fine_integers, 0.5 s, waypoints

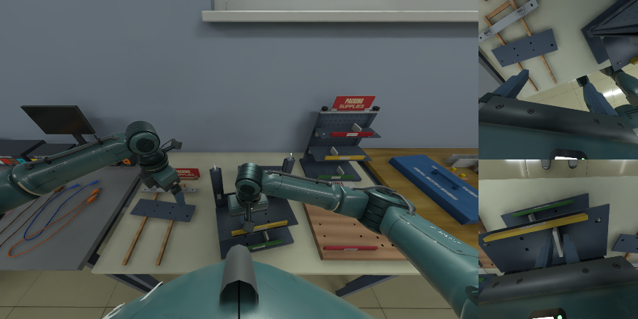R 381 -25 136, 4 0 -100, -20 98 0, 21. L 418 219 226, 0 0 -100, -61 -79 0, 110. Base. Head 0 42. Camera 113 0 641, 74 0 -67, 0 -100 0
38053,-2465,13637,-3164,30893,-5,2107,41792,21886,22563,-29696,10101,-8,10975,0,0,0,-10,7325

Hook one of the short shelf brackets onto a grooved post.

37875,-2557,16133,-3164,30884,3,2407,41787,21870,22522,-29696,10100,-3,10975,-53,-1,0,-16,7326
